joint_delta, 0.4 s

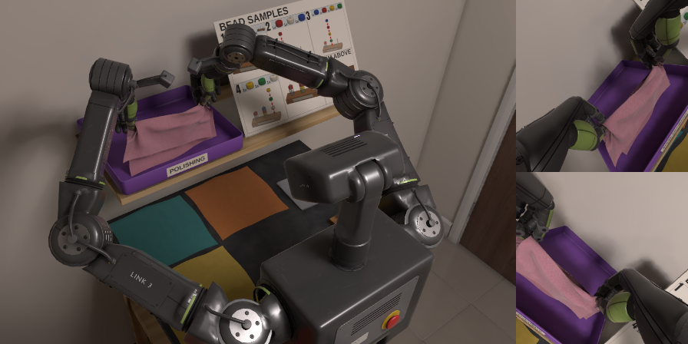R joints 125 12 -86 66 87 -88 48, 555 -11 467, 4 0 -100, 99 13 4, 0, tips 19 52 119, 24 60 127, 6 45 124, -13 47 121, -28 49 109. L joints 113 35 -66 75 -96 94 -158, 553 182 468, 4 -2 -100, -94 33 -4, 0, tips 17 -52 119, 23 -61 128, 3 -46 124, -13 -47 122, -28 -49 109. Torso joints 397. Base. Camera -353 470 1119, 62 -44 -65, -57 -82 2

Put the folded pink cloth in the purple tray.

R475487496464492515478500t501525484i495473487m499493496r500500500l500500500 L482487490470489481479500t504476484i496530487m502507496r500499500l500500500 B500500500
